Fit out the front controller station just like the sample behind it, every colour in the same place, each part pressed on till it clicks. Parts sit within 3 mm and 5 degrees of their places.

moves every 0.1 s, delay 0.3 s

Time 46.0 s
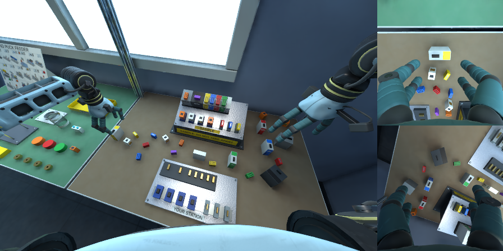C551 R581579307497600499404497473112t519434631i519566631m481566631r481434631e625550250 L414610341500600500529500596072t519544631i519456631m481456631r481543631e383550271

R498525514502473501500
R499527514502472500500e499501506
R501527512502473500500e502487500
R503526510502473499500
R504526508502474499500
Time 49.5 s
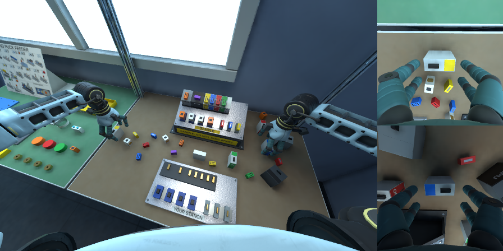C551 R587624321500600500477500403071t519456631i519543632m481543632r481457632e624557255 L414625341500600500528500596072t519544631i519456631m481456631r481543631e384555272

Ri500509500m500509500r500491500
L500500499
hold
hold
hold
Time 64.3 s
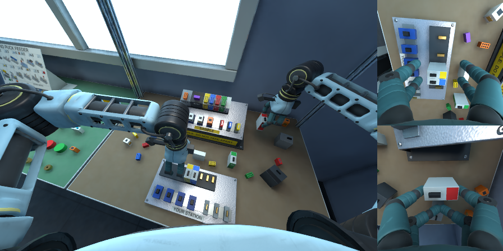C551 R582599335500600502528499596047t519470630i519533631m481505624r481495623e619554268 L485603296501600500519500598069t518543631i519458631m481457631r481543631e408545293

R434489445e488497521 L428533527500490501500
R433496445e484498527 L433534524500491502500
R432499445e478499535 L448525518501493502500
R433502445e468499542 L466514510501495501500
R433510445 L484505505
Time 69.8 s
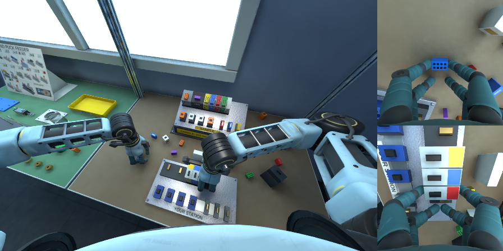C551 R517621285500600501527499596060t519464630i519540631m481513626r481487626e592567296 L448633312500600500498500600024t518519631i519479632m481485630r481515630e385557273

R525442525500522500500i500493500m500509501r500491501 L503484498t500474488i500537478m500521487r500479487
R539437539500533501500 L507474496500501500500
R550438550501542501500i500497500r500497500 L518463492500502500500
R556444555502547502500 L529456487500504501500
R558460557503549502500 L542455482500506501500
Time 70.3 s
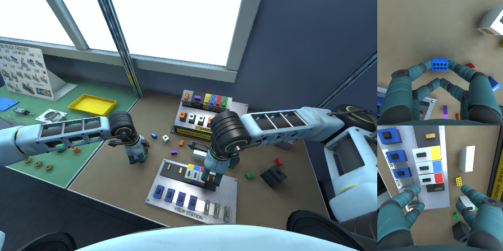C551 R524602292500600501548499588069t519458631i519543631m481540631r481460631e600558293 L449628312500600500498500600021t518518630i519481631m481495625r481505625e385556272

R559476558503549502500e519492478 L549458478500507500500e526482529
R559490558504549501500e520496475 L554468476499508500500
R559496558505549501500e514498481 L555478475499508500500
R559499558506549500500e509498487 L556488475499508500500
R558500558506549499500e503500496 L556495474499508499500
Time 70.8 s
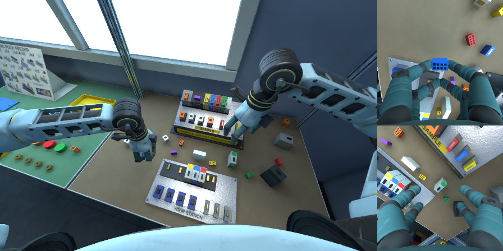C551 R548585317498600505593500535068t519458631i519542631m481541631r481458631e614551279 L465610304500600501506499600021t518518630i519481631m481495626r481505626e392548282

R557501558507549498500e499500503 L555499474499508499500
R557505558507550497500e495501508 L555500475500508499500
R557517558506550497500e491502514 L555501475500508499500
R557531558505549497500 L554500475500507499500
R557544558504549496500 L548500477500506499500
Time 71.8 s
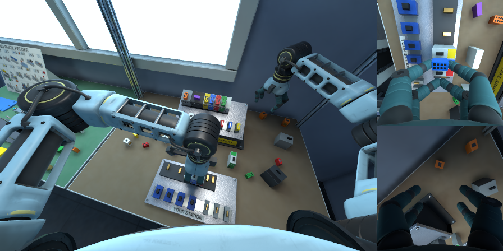C551 R595601365513599508552499415068t519458631i519542631m481541631r481458631e608553285 L507607285499600500527500596021t518518630i519481631m481495626r481505626e431546300

R503512501502502498500
hold
hold
Lt500475489i500538477m500521486
hold
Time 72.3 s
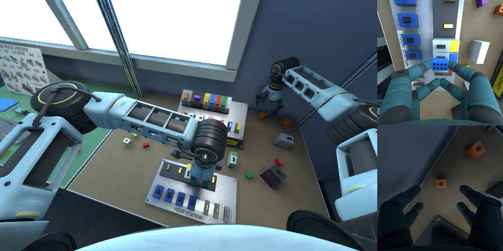C551 R602614371517598506534500406068t519458631i519542631m481541631r481458631e601558291 L510609284499600500528500596021t518518630i519481631m481495626r481505626e436547300

hold
hold
L498500499
R498498498
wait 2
L499499498
hold
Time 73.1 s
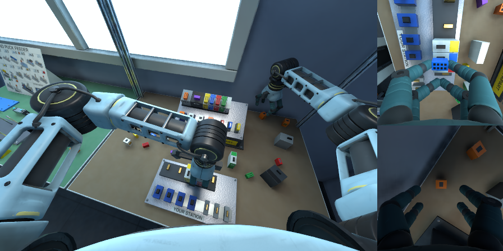C551 R602615371518598507534500406068t519458631i519542631m481541631r481458631e601558291 L510610284500600500528500596021t518518630i519481631m481495626r481505626e435548300

hold
R499501498500501500500t500506501i500489500m500490500r500511500 L499502500498500500500
R499503497500503500500 L499504501497499500500
R499510497i500490500m500495500r500505500 L499508501
R499517498t500505500m500495500r500505500 L499509501
R499526498t500505500 L499511500
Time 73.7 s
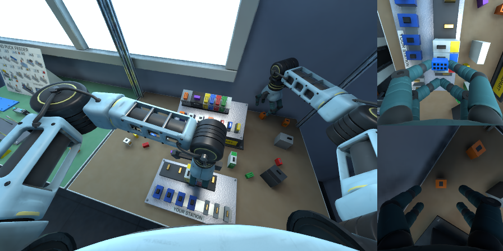C551 R602615371518598506533500406058t519462631i519536631m481536631r481464631e601558291 L510610284499600498528502596021t518518630i519481631m481495626r481505626e435548300

R499530499t500503499i500496499m500495499r500505499 L499511499
R499530499t500510497i500484496m500483496r500517496 L499510499
R499526499t500501500i500500499m500499500r500501500 L499508499
R499518498i500503501r500497501
R499510499
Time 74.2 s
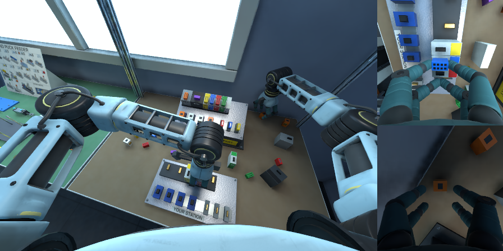C551 R602625371518598506531500405046t519468631i519530631m481531631r481470631e600561291 L510614284499600497527503596021t518518630i519481631m481495626r481505626e435550300

L499502499t500475488i500537478
Rm500502500r500498500 L499498499
Ri500501500 L499497499
R499499499m500501500
hold
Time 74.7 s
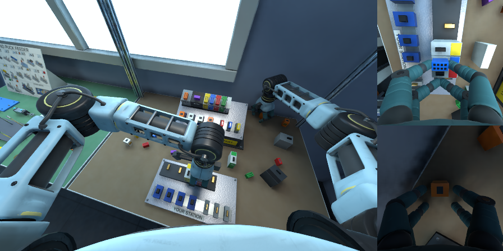C551 R602631371518598506532500405045t519469631i519530631m481530631r481469631e598564292 L510614285499600498527502596021t518518630i519481630m481495626r481505626e436550300

hold
R499498498t500512500i500488500m500488500r500512500 L499499498t500487495i500521492m500511494r500489494
L499500498t500499500i500499500m500501500r500501500
Rt500513500i500488500m500488500r500512500 Lt500502500i500498500m500498500r500502500
Rt500512500i500487500m500488500r500513500 L499499499t500504500i500496500m500496500r500504500
R499499498t500507497i500489496m500490496r500510496 L499494499t500510500i500490500m500484502r500514502
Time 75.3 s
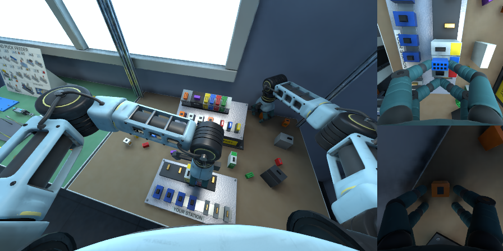C551 R602631371518598506532500405037t519474632i519527631m481526631r481473631e599564291 L510614284500600498527503596022t518519630i519481631m481495626r481505626e435550300

R499498498t500516492i500474488m500478489r500522489 L496488501500501500500t500513501i500489500m500481504r500518504
R499495498t500524486i500462477m500469480r500530480 L487480506500506500500t500509501i500492500m500481504r500518504
R499487498t500525487i500462477 L475475514500511500500t500503501m500487503r500513503
R495471496500498500500t500526487i500461476r500522486 L458480525500518500500i500499500r500508501
R489455491500494500500t499525488m500478486 L444489533501524500500m500496501r500505501
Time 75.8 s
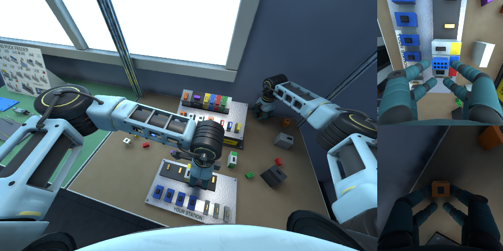C551 R602631371518598506532500405022t519482631i519520631m481506626r481494626e599564291 L509611285500600498528502596044t518531631i519471631m481480629r481520629e434548300

R475443480500486500500 L435496538501528500500
R461436467500478500500 L433500539501529500500m500498500
R448433457499470500500 L432504539501530500500
R442433451499466500500 L432511540501530500500
R438437449498464500500 L431524541501530500500
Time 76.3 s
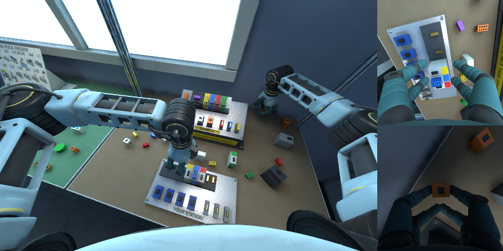C551 R597615367517598509541501409021t518482630i519520631m481505626r481495626e607558286 L489605297500600498556501583046t518531631i519469631m481470631r481530631e410547293

R437442448498464500500 L432537540501529501500
R437457449498463500500 L439545536501526501500
R438472449498463500500 L448546530501522501500
R438487449498463501500 L465536520502515501500
R438494449498464501500e491496509 L481523510502508501500
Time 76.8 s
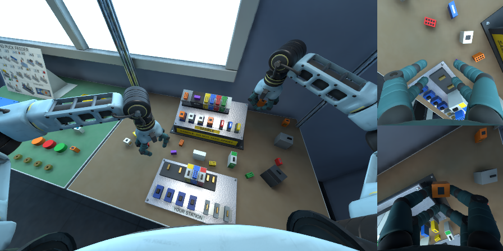C551 R571588347512598517580500440021t518483630i519520631m481505626r481495626e612551280 L461614316500600499586500551046t518531631i519469631m481469631r481531631e392552281

R438499449498464501500 L493511503
R438500448498463501500
R438500448498463500500
R437500449499463500500 L499501499500500500500
R437501450499463501500 L500500499
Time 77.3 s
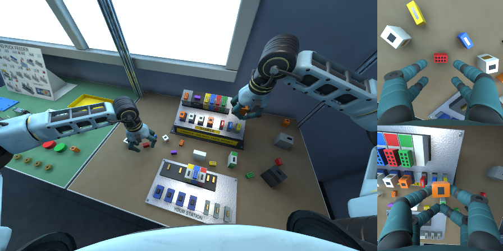C551 R544583326502598520600499490021t518483630i519520631m481505626r481495626e609550285 L449626323500600500594500535046t518531631i519469631m481469631r481531631e389556278

R437504449499463501500
R437514449499463501500
R437526449499463501500t501525489i499460476e445507528
R437540449499463501500i499460476
R438548449499463501500i499460476
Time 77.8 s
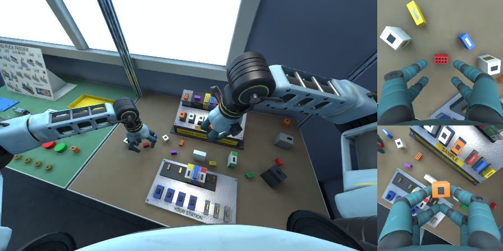C551 R517584305493598518590499544021t518483630i519520631m481505626r481495626e592550298 L449626323500600500594500535046t518531631i519469631m481469631r481531631e390556278

R438553448499463501500i499460475 L500500499
R440553450499464501500i499460475
R449552457499469502500i499460475
R460548466499476502500i499460475
R476536478499485502500i499460475
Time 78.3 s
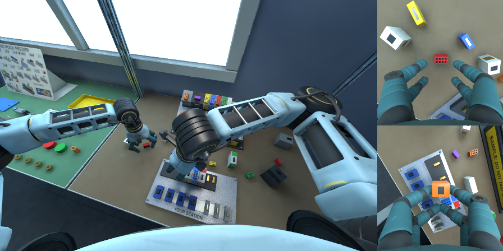C551 R490603284486598511554498584021t519482630i519520631m481505626r481495626e564558307 L449627323500600500594500535046t518531631i519469631m481469631r481531631e390556278

R489523488i499460475
R498511495500497502500i499460475
Ri499460475
R501501499i499460475
Ri499460475
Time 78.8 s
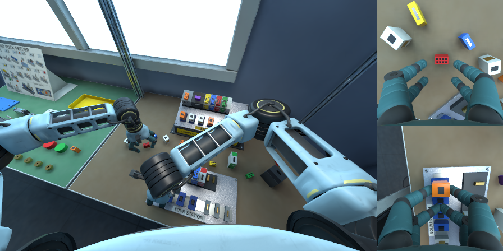C551 R476620273483598505529500596021t519482630i519520631m481505626r481495626e553565306 L450627323500600500594500535046t518531631i519469631m481469631r481531631e390556278

Ri499460475
Ri499460475
Ri499460475
Ri499460475 L502499499
R502500500i499460475
Rt500525489i499460475 L502499500
Ri499460475
Ri499460475
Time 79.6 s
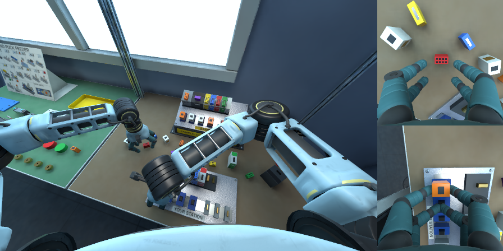C551 R476620273482598505528500596021t519482630i519520631m481505626r481495626e553565306 L450627323500600500594500535046t518531631i519469631m481469631r481531631e390556278

Ri499460475
Ri499460475
R501501499501500499500i499460475 L501501498
R501503499503500499500i499460474 L502503498
R501506500504500499500 L502508498500499500500
R502508499i499460475 L501514499
R502510499 L501516499
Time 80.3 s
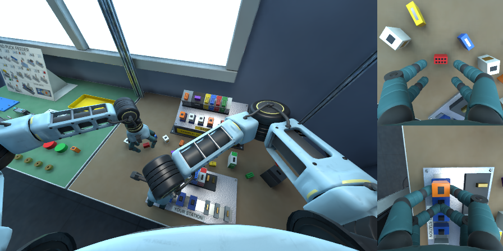C551 R476621273482598506528499596021t519482630i519520631m481505626r481495626e553565306 L450627323500600500594500535046t518531631i519469631m481469631r481531631e390556278

R501511499 L501513499
R501511499 L501508499
R501511499
R501510499
R501508499
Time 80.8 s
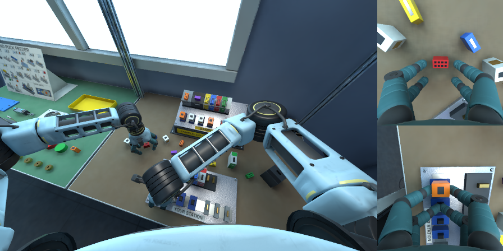C551 R476624273482598509528496596021t519482630i519519631m481505626r481495626e552566306 L450633323500600499593500536046t518531631i519469631m481469631r481531631e391559279

R501505499t499526487i500461477
R501500499
R501498499
R501498499
hold
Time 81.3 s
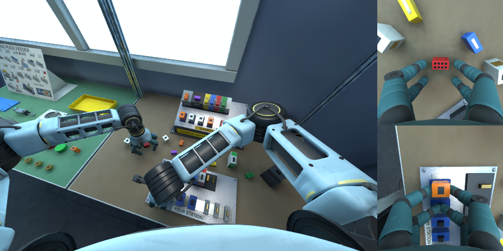C551 R476625274482598509528496596021t519482630i519519631m481505626r481495626e552566306 L450633323500600500593500536046t518531631i519469631m481469631r481531631e391559279

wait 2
Rt500520491i500469484m500483489r500517490 Lt500494500i500506500m500506500r500494500
R501500499t500507498i500489496m500494497r500506497 L501498500t500487500i500512500m500512500r500488500
Rt500499500i500501500m500501500r500499500 Lt500487500i500512500m500512500r500488500
R501499499t500497500i500503500m500503500r500497500 Lt500487500i500512500m500512500r500488500
R501494499t500495500i500504500m500505500r500495500 Lt500494500i500511500m500511500r500489500
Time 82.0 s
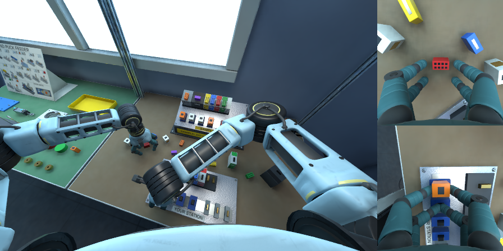C551 R476625273483598509528496596021t518482630i519520631m481505626r481495626e552566305 L450633323500600500593500536042t518529632i519471631m481471631r481529631e391559279

R502487500t500488500i500509499m500516503r500484503 Lt500491496i500514495m500512495r500488495
R507469503500502500500t500490501m500518504r500483504 L501499499t500482491i500529486m500523488r500477488
R517453508500505500500t500495501i500505500m500516504r500484504 L501497499t500474485i500538476m500530480r500470479
R535440518500512499500i500501500m500511502r500490502 L502490499m500523485r500476484
R553436527500518499500t500501500m500506501r500494501 L503483498t501473487i500540476m500522486r500477485
